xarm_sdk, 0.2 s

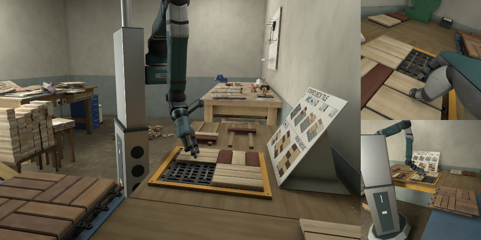R 35 -463 51, 35 -27 -90, -61 -79 0, 17, tips 15 24 124, 15 69 126, 6 44 74. Base. Camera -357 -1254 366, 38 90 -22, 92 -39 0
arm.set_servo_cartesian([34.6, -463.0, 50.6, -180.0, -26.1, -37.6])
arm.set_gripper_position(153)
arm.move_thumb(14.7, 24.1, 124.5)
arm.move_index(15.4, 69.4, 125.7)
arm.move_middle(6.5, 43.5, 74.0)
base.move(0.0, 0.0, 0.0)

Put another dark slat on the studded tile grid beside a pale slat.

arm.set_servo_cartesian([34.4, -462.1, 55.5, -180.0, -26.2, -37.6])
arm.set_gripper_position(267)
arm.move_thumb(15.7, 12.1, 124.5)
arm.move_index(15.4, 81.4, 125.7)
arm.move_middle(6.4, 43.6, 73.7)
base.move(0.1, 0.0, 0.0)
